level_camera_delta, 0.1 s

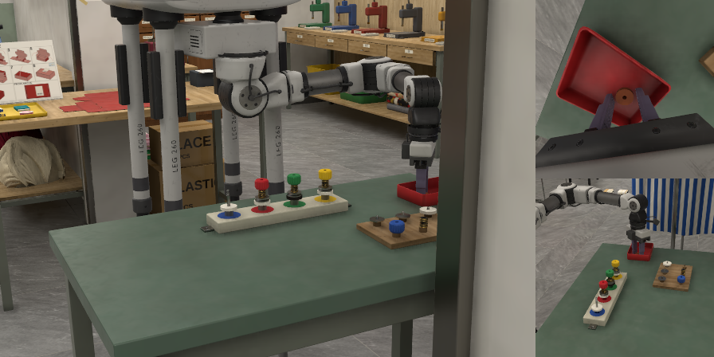R 334 483 1597, 1 100 0, -28 0 -96, 39. Base. Camera 500, -1 27 96, 100 3 0

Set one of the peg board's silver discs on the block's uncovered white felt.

R499490501500500500505 B500500500
